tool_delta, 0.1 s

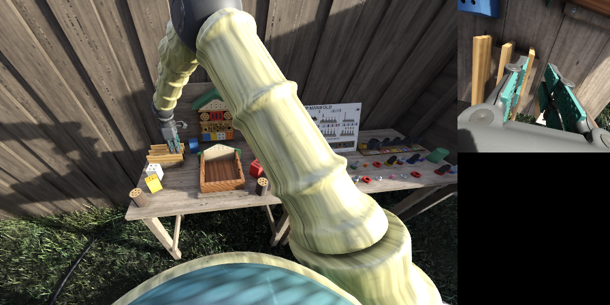R -286 532 623, 0 100 -1, 12 -1 -99, 27. Base. Camera 669, 0 67 74, 100 0 0

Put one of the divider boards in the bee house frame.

R452500502500499499498 B500500500
